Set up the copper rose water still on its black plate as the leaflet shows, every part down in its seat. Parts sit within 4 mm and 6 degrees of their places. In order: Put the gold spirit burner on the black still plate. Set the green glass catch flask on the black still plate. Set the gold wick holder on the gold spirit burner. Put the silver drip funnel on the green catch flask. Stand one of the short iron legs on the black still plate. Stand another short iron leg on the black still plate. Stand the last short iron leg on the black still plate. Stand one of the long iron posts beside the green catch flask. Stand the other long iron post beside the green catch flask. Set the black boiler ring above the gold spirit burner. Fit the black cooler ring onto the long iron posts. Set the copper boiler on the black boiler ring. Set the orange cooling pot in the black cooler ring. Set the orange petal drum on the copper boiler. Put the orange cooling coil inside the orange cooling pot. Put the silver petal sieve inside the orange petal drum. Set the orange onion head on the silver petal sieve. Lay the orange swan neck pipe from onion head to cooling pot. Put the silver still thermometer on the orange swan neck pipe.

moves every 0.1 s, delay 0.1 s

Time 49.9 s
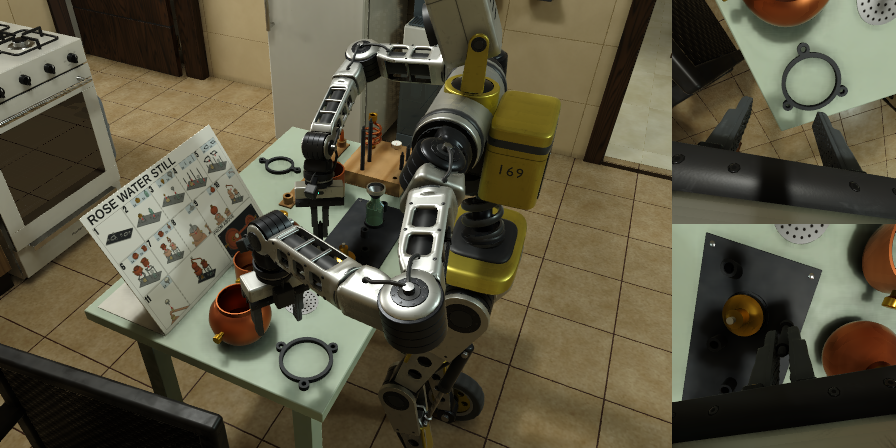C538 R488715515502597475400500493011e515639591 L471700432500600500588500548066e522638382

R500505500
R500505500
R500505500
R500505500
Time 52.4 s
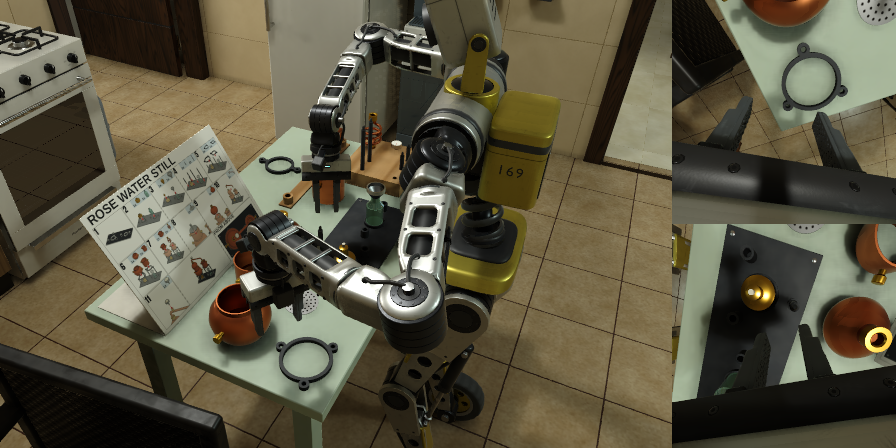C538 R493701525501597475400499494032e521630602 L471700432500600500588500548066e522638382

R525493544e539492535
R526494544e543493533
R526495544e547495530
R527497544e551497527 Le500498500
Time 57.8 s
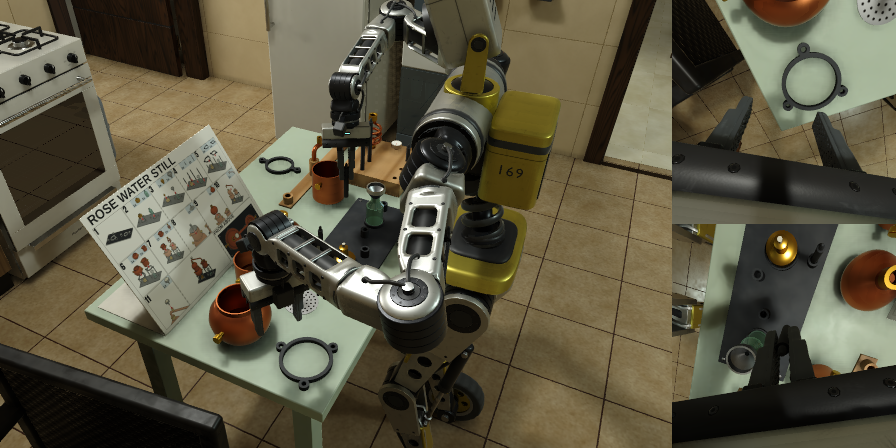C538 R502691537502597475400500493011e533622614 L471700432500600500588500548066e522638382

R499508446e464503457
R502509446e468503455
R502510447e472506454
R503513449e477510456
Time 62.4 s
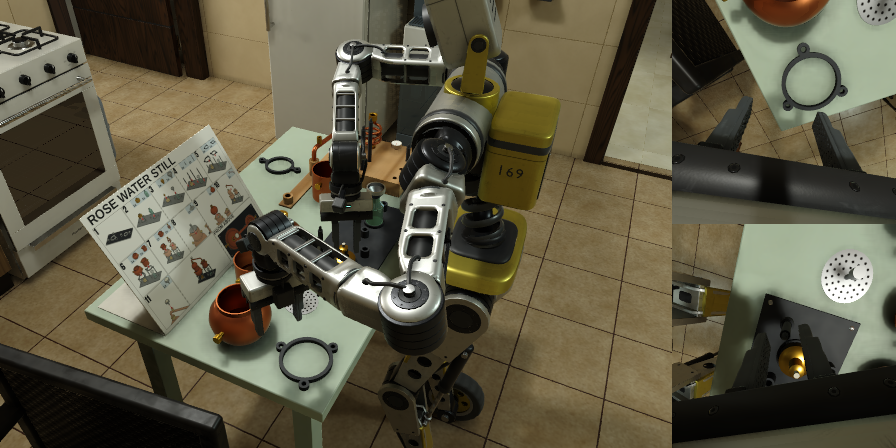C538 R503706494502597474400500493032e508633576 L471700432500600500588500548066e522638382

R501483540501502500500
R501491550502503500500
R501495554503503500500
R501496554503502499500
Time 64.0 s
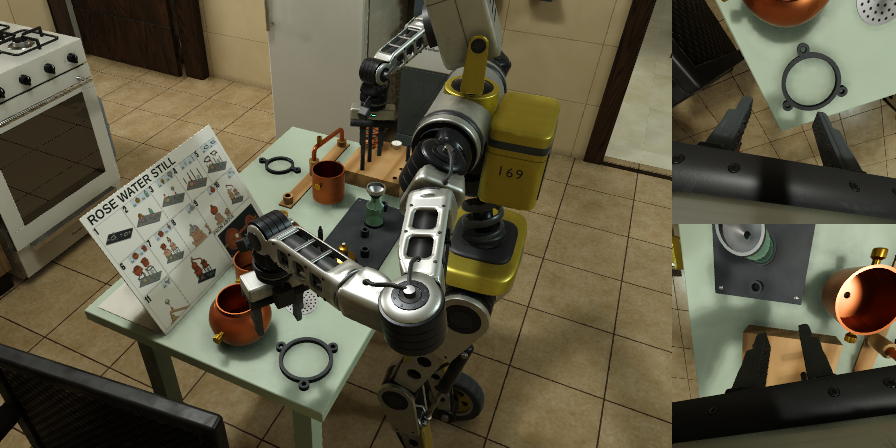C538 R522697580499599489401500510032e572623631 L471700432500600500588500548066e523639382

R536504541505503499500
R536503541505503499500
R537503541504504499500
R535504539504504499500
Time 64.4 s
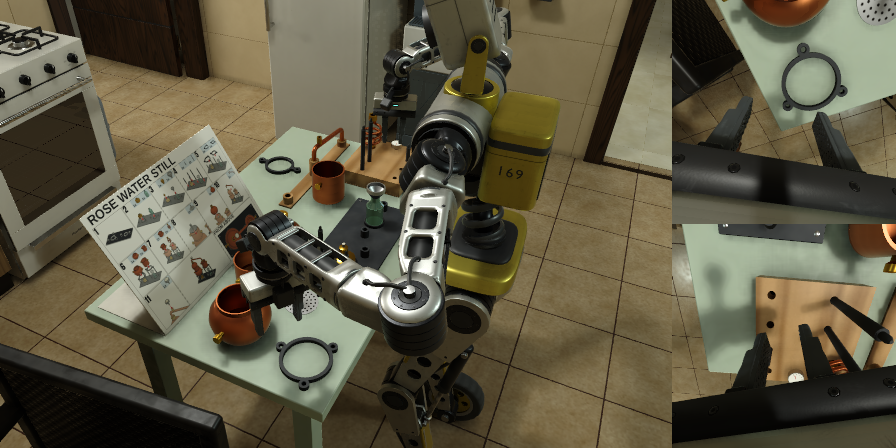C538 R538698598499600495401500515032e601631629 L471700432500600500588500548066e523639382

R529509532504503499500
R520515524
R510522513502501499500
R503526504
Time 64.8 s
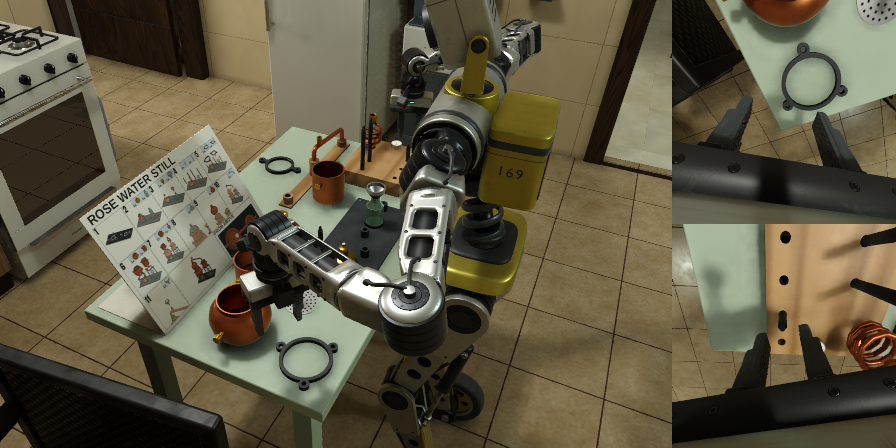C538 R549703611500600499402500519032e619636620 L471700432500600500588500548066e523639382

R500528501
R500528500e489494507
R500525500e487493508
R500521500e488494507
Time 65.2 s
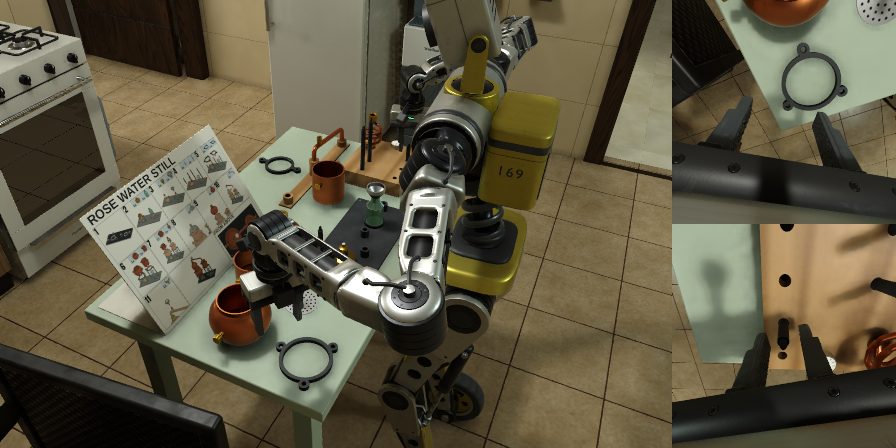C538 R549716611500600500402500520032e616634623 L471699432500600500588500548066e523639382

R499512500
hold
hold
hold
hold
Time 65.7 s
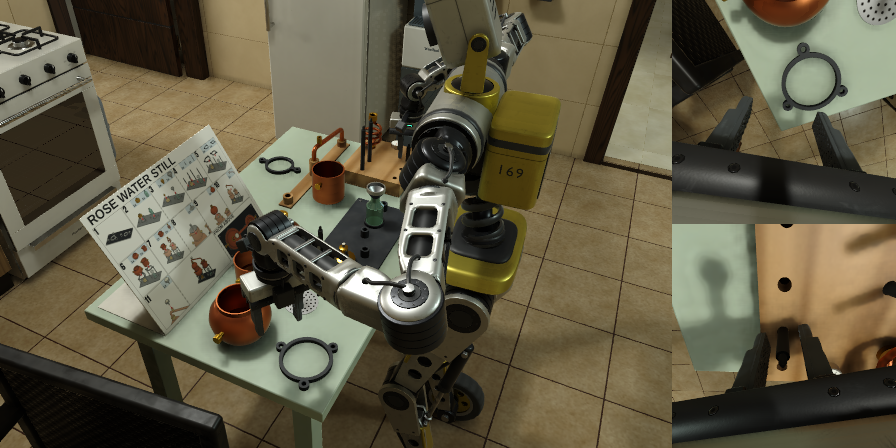C538 R549720611500600500402500520032e612633624 L471700432500600500588500548066e522638382

R501500500500500500468
hold
hold
hold
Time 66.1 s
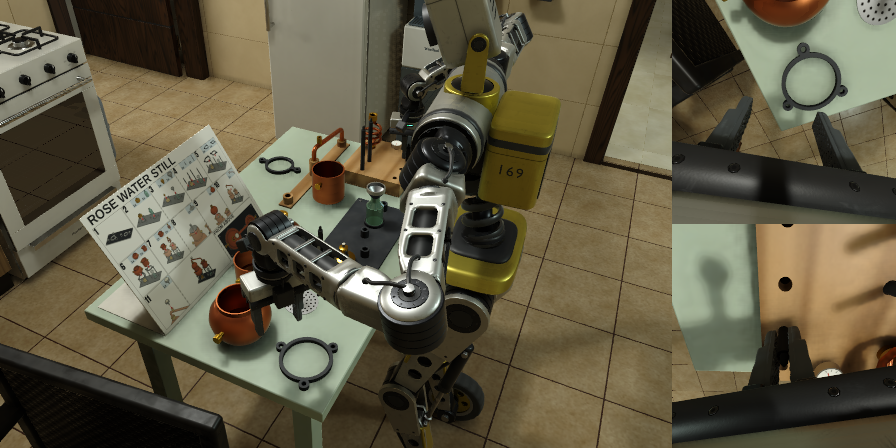C538 R549720611500600500402500520011e612633624 L471700432500600500588500548066e522638382

hold
R500498500
R500485500
R500472500
R500469499
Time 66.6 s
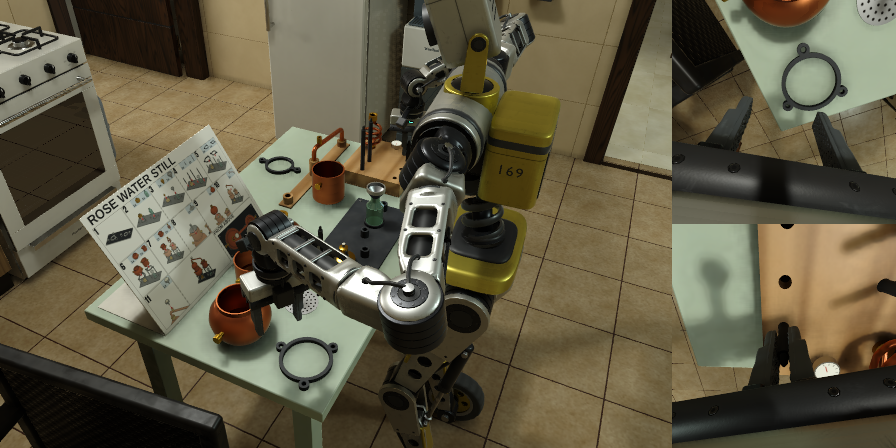C538 R549716611500600500402500520011e614633624 L471700432500600500588500548066e522638382

R500473499
R500484500
hold
hold
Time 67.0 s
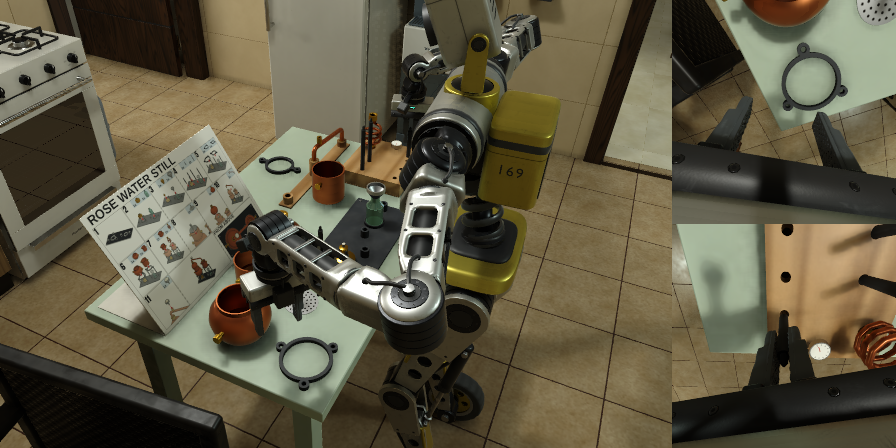C538 R549706611500600500402500520011e618633621 L471700432500600500588500548066e522638382

hold
hold
R490497488499500501500
R480493475497500501500
R472491465496499501500
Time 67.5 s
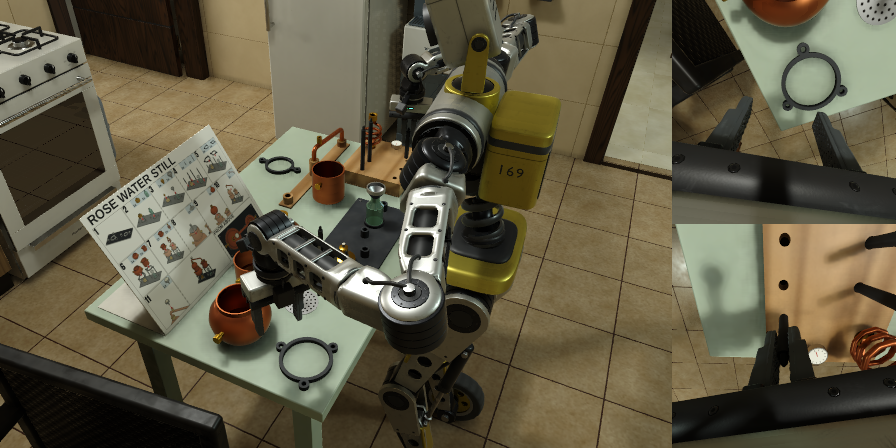C538 R546706607499600499402500520011e616633622 L471699432500600500588500548066e522638382

R467490459495500501500
R465490456495500501500
R465490456495500501500
R466491456495500501500
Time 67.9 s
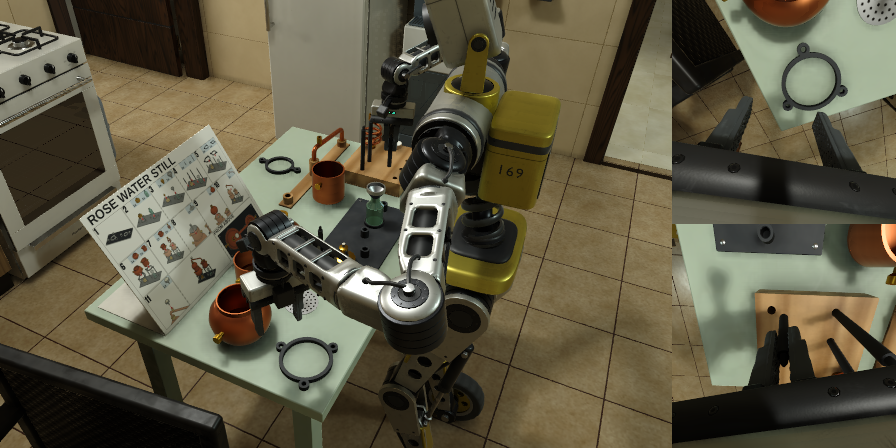C538 R532701589499600492402500519011e596631630 L471700432500600500588500548066e522638382

R466491456495500501500e439491501
R466491455495500501500
R466491455496500501500
R472495453497500501500
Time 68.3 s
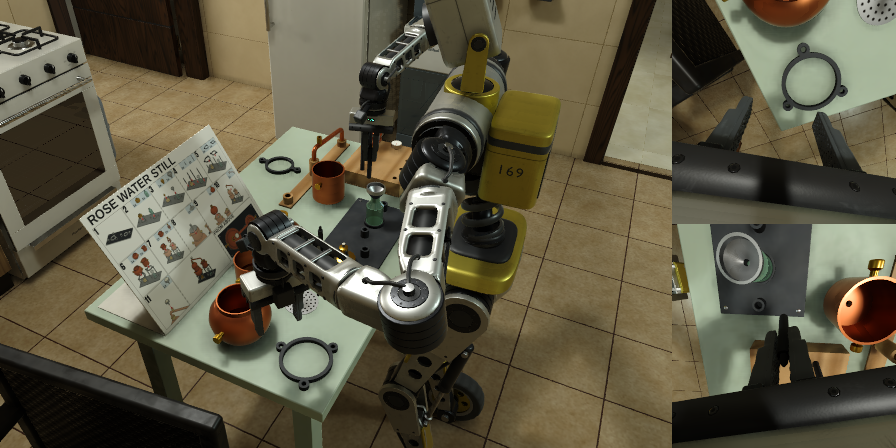C538 R517697570498599486402501519011e569628631 L471700432500600500588500548066e522638382

R477499450e442498479
R485504448501500501500e442498474
R493508448503500500500
R501514449504500499500
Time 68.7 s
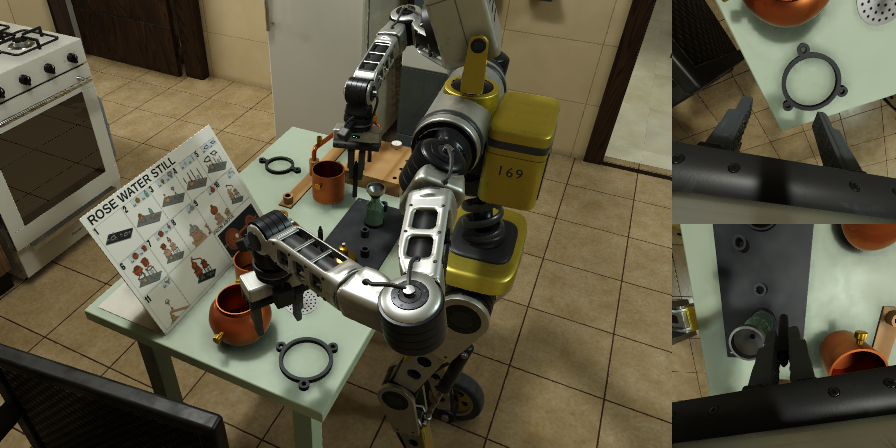C538 R509698548497599486402500519011e543627621 L470699432500600500588500548066e523639382

R508518450506500499500
R512519452507500499500
R512519455507500499500
R510518465505500499500
